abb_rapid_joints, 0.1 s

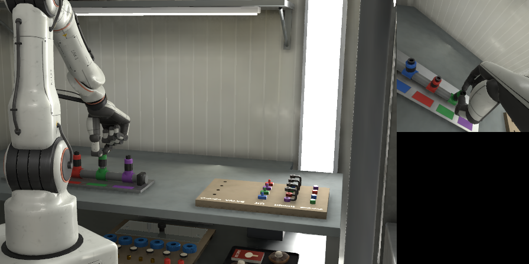R joints -42 -4 129 -28 23 25, 446 334 89, 0 0 -100, 87 49 0, 6, tips 25 47 154, 25 85 157, 9 63 90, -14 61 80, -31 59 73. Torso joints 459. Base. Camera -445 -993 472, 69 70 -19, 71 -70 1
MoveAbsJ [-41.7,-3.6,128.7,-27.7,22.9,24.5], vmax, fine, tool0;
g_MoveTo 6.2;
Set_thumb [24.9,46.8,154.2];
Set_index [25.0,85.3,157.3];
Set_middle [9.4,63.5,89.8];
Set_ring [-14.1,61.0,79.9];
Set_little [-30.9,59.5,72.6];
Set_torso [458.6];
Set_base [0.0,0.0,0.0];

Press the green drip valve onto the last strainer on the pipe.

MoveAbsJ [-41.6,-3.0,129.3,-28.4,21.9,25.8], vmax, fine, tool0;
g_MoveTo 0.0;
Set_thumb [27.9,73.8,140.2];
Set_index [31.2,58.3,140.4];
Set_middle [9.4,64.5,89.8];
Set_ring [-14.1,60.3,80.6];
Set_little [-30.3,59.3,72.9];
Set_base [-0.2,0.0,0.0];
